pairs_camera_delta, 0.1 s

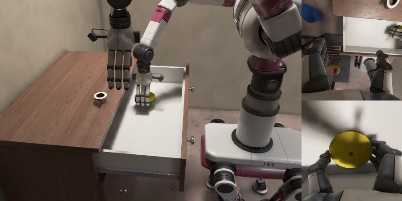R -30 -17 1312, 2 84 55, -14 54 -83, 100, tips 0 -62 145, 23 52 147, 0 56 146, -23 51 147. L -82 -86 809, 2 84 55, 14 -54 83, 126, tips 0 76 145, 23 -74 147, 0 -74 147, -23 -74 147. Camera 755, -2 -84 -55

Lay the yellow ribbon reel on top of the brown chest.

R: position x=-1 y=-46 z=-30 rotation rx=+0.0 ry=+0.1 rz=-0.1 grip=-15 thumb thumb_x=+0 thumb_y=+19 thumb_z=+1 index index_x=+0 index_y=-12 index_z=+0 middle middle_x=+0 middle_y=-14 middle_z=+0 ring ring_x=+0 ring_y=-10 ring_z=+0 | L: position x=+0 y=+0 z=+0
